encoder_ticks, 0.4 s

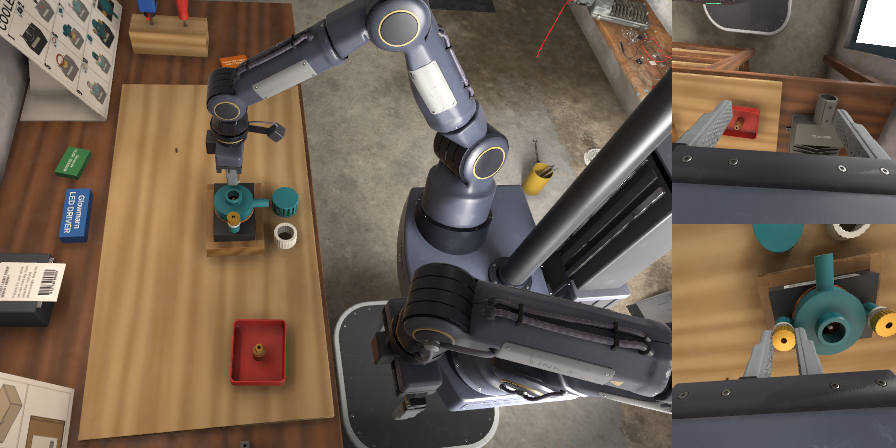R joints -15 38 -27 89 -5 53 3, 514 -256 125, 0 -1 -100, 9 100 -1, 23. L joints -27 -9 -8 115 -21 81 23, 296 217 299, 0 0 -100, 0 100 0, 110. Torso joints 514. Base. Camera 491 411 1013, -17 -51 -84, -99 12 12
1874,2480,1745,3064,1988,2657,2077,23,1742,1943,1955,3359,1815,2974,2313,110,514,0,0,2048

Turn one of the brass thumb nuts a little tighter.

1822,2501,1662,3062,2059,2659,2374,0,1742,1943,1955,3359,1815,2974,2314,110,514,0,0,2048
